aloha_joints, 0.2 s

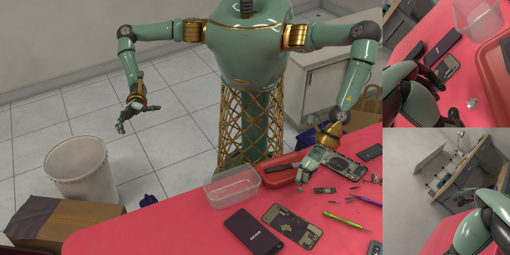R joints 109 70 37 111 106 -44 -103, 480 -196 915, 46 88 14, 88 -47 0, 81, tips 13 -24 96, 18 103 96, 3 103 97. L joints 132 45 4 102 -128 4 64, 434 267 748, 3 -2 -100, -91 41 -3, 18, tips 14 -18 91, 14 -61 92, 5 -36 62. Torso joints 553. Camera 1122 276 1524, -68 -34 -65, -36 93 -10
[2.309, 0.794, 0.065, 1.788, -2.226, 0.068, 1.115, 0.23, 0.014, -0.018, 0.091, 0.014, -0.061, 0.092, 0.005, -0.036, 0.062, 1.900, 1.215, 0.651, 1.930, 1.841, -0.762, -1.804, 1.00, 0.013, -0.024, 0.096, 0.018, 0.103, 0.096, 0.003, 0.103, 0.097, 0.553]

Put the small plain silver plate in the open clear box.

[2.305, 0.792, 0.069, 1.786, -2.225, 0.067, 1.116, 0.22, 0.014, -0.018, 0.091, 0.014, -0.061, 0.092, 0.005, -0.036, 0.062, 1.900, 1.214, 0.651, 1.930, 1.842, -0.762, -1.804, 1.00, 0.013, -0.024, 0.096, 0.018, 0.103, 0.096, 0.003, 0.103, 0.097, 0.553]
